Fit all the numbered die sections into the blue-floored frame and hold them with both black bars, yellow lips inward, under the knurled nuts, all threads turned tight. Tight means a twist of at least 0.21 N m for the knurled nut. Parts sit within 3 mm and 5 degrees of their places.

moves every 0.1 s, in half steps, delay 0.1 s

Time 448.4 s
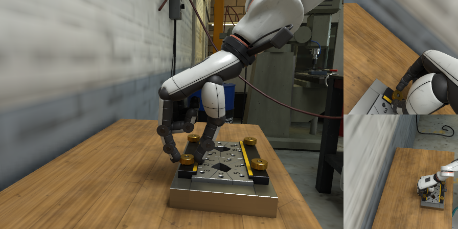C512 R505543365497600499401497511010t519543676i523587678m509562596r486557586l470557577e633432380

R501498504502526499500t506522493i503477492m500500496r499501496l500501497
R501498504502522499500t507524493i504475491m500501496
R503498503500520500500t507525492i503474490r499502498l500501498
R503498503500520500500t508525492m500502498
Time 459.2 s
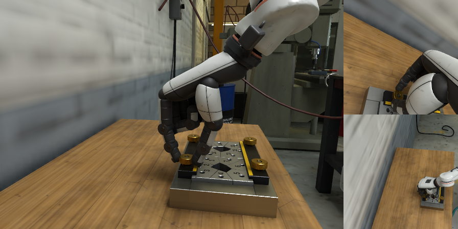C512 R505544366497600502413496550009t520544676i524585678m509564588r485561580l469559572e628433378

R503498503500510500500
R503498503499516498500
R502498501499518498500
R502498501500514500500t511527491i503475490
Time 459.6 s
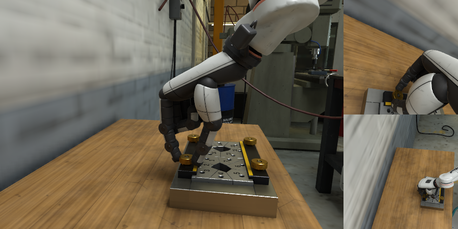C512 R505544366497600502417497556009t519544676i524585678m509564588r485561580l469559572e627433377

R502498501500510500500
R502498501500508500500
R502498501500508500500
R502498501500500500500
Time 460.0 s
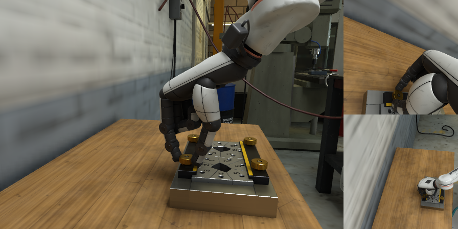C512 R505544366497600502422497562009t518544676i524585678m509564588r485561580l469559572e625433377

Rt514528491
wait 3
Rt514526492i502476491
Rt507513497i500488496
R502496501t500499500i501500500
R502494501i501501500
R502492501t500499500i500501500
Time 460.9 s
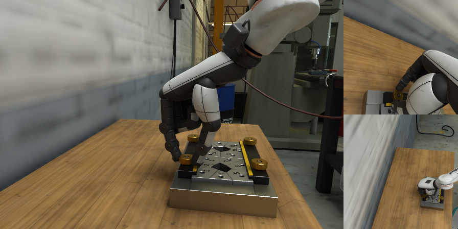C512 R505544366497600502421497561010t518544676i523585678m509564588r485561580l469559572e625433377

R502486501t501498500i500501500
R504474505t501497500i500502500
R506456521t502492500i499510499m500500503r500497504l500500504
R509438541t502488500i498515499m500497510r500497509l500499505
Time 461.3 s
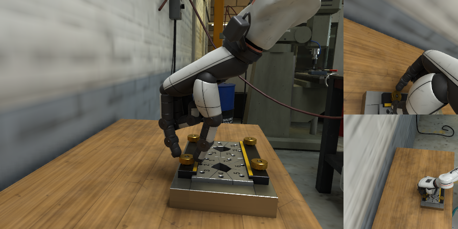C512 R505542366497600502421497562013t518542676i524587679m509564588r485561580l469559572e627433377

R516426572t502485500i498518500m500498512r500498506l501497508
R523422597t501490500i498512500m500500509r500500503l501498505
R526430611t501495500m500500507r500500503
R527442615l500500502
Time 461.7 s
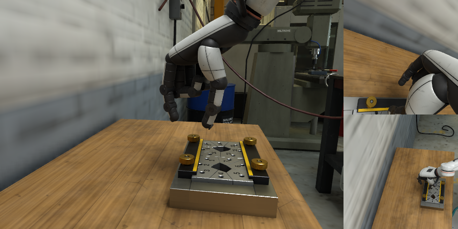C512 R508526380497600501421497562037t521526676i522607678m509562600r486558587l469557580e638432381

R525464615m500499503r500500503l500500502
R526482617r500500503l500500502
R526494617m500500501r500500503l501500502
R525498615r500500503
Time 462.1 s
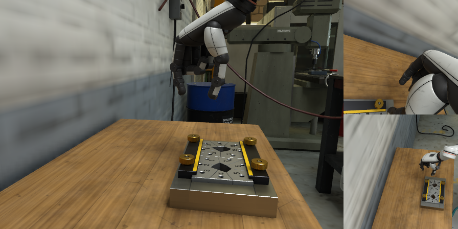C512 R514517405497600500421498561039t521525677i521608678m509562605r486558591l469557582e647433380

R523498606l501499501
R520498594
R515500569
R509502541
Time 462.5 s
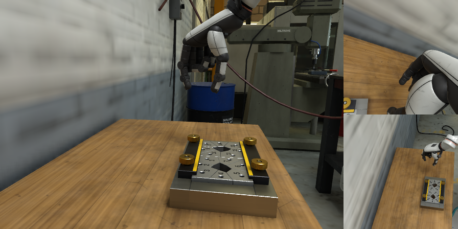C512 R519517429497600500421498561039t521525677i521608678m509562605r486557593l470556584e646433378

R504500515
hold
R502500499
hold
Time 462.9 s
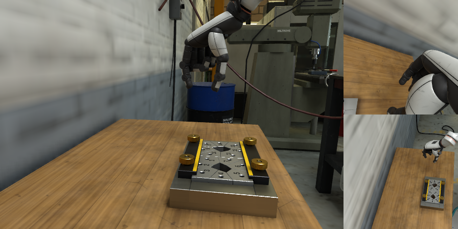C512 R520517434497600501421497562039t521525677i521608678m509562605r486557593l470556584e646433378

hold
hold
hold
hold
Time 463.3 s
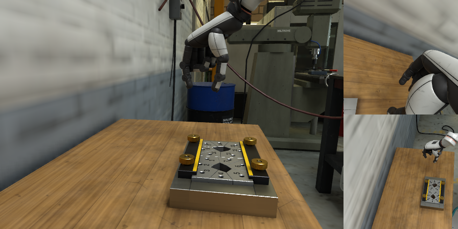C512 R520517434497600501421497562039t521525677i521608678m509562605r486557593l470556584e646433378

hold
hold
hold
hold
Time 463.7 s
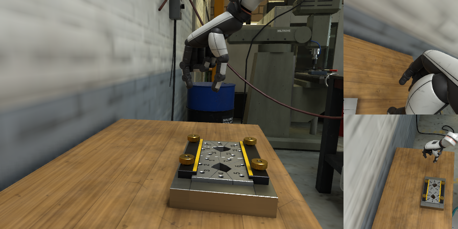C512 R520517434497600501421497562039t521525677i521608678m509562605r486557593l470556584e646433378

done
